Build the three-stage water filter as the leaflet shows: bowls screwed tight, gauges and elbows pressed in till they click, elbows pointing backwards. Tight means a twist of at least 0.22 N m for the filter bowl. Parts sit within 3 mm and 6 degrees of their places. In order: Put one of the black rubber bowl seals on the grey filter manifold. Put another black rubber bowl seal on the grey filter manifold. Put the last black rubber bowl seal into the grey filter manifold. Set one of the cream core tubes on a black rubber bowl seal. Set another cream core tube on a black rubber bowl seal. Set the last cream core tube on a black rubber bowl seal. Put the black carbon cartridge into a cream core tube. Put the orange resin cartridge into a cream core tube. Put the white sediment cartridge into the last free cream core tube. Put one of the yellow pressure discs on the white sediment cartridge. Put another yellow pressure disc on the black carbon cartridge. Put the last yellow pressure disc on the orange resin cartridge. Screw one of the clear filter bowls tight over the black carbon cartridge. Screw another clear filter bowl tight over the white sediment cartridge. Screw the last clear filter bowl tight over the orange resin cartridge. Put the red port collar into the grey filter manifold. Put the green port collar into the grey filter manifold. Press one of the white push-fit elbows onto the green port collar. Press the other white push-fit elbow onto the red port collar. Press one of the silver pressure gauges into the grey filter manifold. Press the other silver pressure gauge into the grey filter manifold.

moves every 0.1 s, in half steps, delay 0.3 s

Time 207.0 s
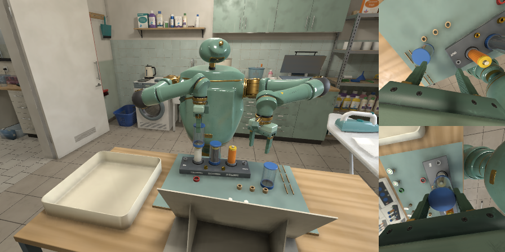C524 R509605465500600499512501599057e441569476 L575615438500600500439500580070e641550465

R502544502e506546512
R500528500e504534509
R500518500
R501514504
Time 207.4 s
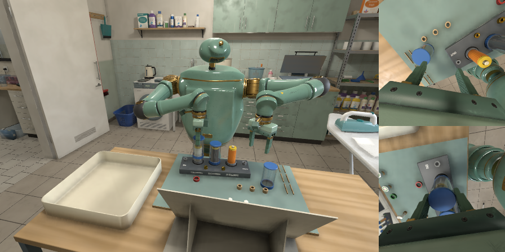C524 R509620465500600500512500599057e441583478 L575615438500600500439500580070e641550465

hold
hold
hold
hold
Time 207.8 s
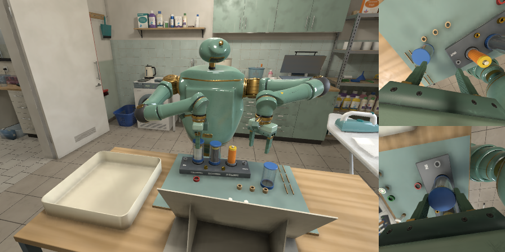C524 R509623464501600500512500599057e441587480 L575615438500600500439500580070e641550465

R502512502500548500500
R500512500500596500500
R500512500500614498500e493468494
R500512500500616498500e493470496
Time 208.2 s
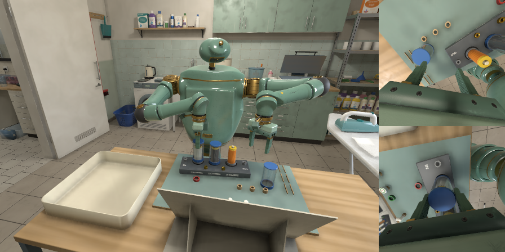C524 R509623464500600499512501599057e441587480 L575615438500600500439500580070e641550465

R498512500500618498500e495468497
R498512500500618498500e497466497
R498512500500618498500e497466497
R498510500500618498500e497468497
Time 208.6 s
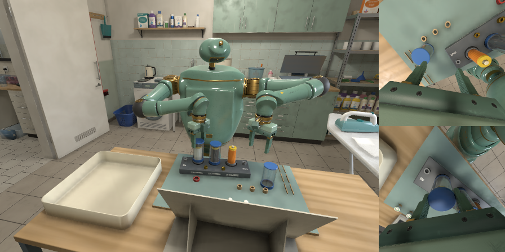C524 R509624465500600499571501571057e439579478 L575615438500600500439500580070e641550465

R498510498498618498500
R498510498499616496500
R498510498499618496500
R498510498499618496500
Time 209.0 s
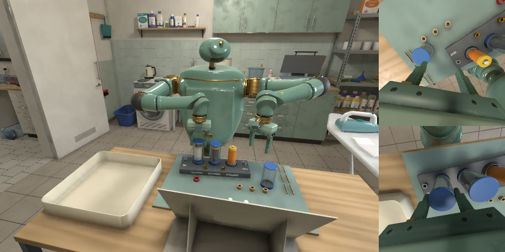C524 R509624465499600500598501480057e439570477 L575615438500600500439500579070e641550465

R498510498498618498500
R498508498498618498500
R497508497497618497500e502472502
R497508497497618497500
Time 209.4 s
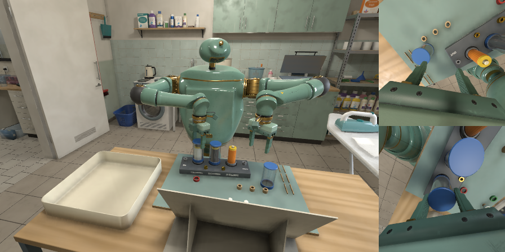C524 R509624465500600501548501412057e439561477 L575615438500600500439500580070e641550465

R497508497497616497500
R497508497498616498500
R497508497498618498500
R497508497498616498500
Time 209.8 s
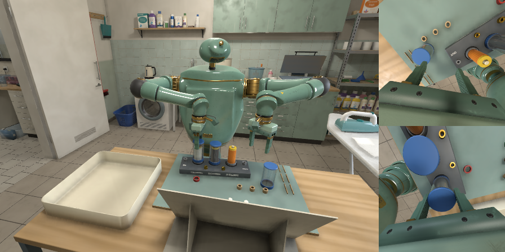C524 R509624465500600501462501407057e440553478 L575615438500600500439500579070e641550465

R497506497498616498500
R497506497498618498500
R497506495499618496500
R499506496499618496500
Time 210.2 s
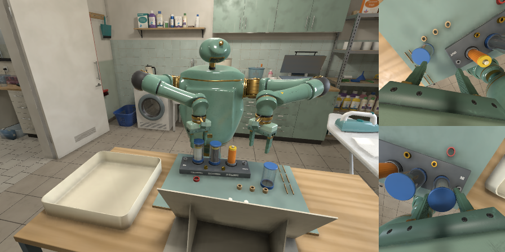C524 R509625465501600500409501459057e442544478 L575615438500600500439500580070e641550465

R499506496499616496500
R499504496497618495500
R499504496497612495500
R500504498497604497500e577418530
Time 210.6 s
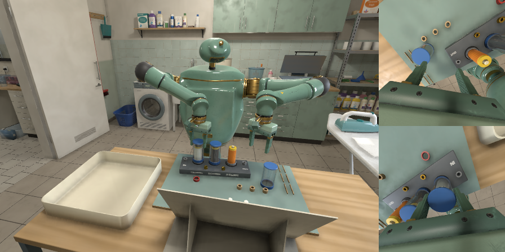C524 R509625465500600500415500552057e447535480 L575615438500600500439500580070e641550465

R499502496497582497500e606408540
R499502494496556499500e590434537
R497502493496532501500
hold
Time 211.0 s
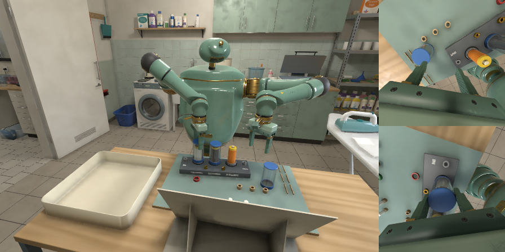C524 R509625465500600501472499596057e457523484 L575615438500600500439500579070e641550465

hold
hold
R497502493496500501513
hold
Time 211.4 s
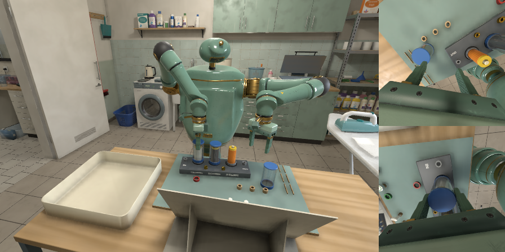C524 R509626465500600501508499600057e468515488 L575615438500600500439500580070e641550465

hold
hold
R502498502498486500500
R502498502500444502500
